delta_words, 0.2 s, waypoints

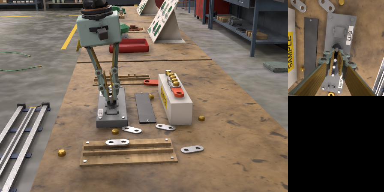R -105 376 1079, 11 99 6, -99 12 -7, 10. Camera 1303, 0 34 94, 100 0 0

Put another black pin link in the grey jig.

R near 1 tipaway 0 close 10
